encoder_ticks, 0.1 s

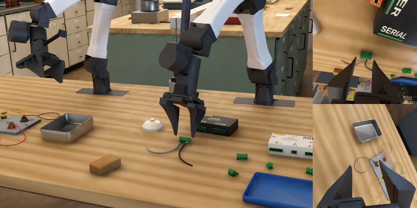R joints -39 -15 130 50 53 69, 324 -342 127, 54 34 -77, 84 -31 45, 75. L joints 25 21 103 30 99 18, 448 130 29, 47 -5 -88, 9 100 0, 46. Camera 1512 430 479, -89 -32 -32, -32 95 -4
1599,1877,3530,2615,2647,2827,75,2337,2284,3219,2384,3175,2252,46

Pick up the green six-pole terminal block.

1599,1877,3530,2615,2647,2827,75,2338,2284,3233,2369,3180,2257,46
